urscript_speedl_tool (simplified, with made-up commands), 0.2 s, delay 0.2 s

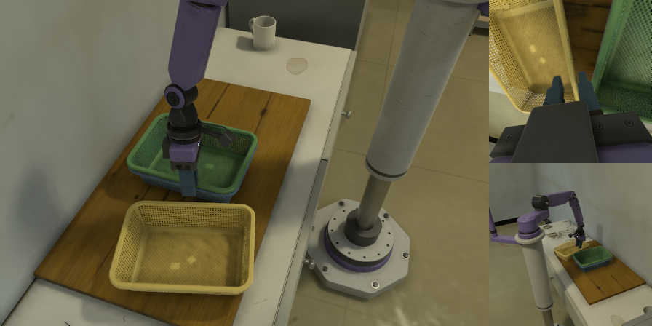R -123 690 550, -1 97 -24, 5 24 97, 25. Camera 833, -1 75 67, 100 1 0

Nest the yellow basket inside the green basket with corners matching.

speedl(in_tool([0.000, 0.001, 0.098, 0.00, 0.00, 0.00]), a=5)
rq_move(186)
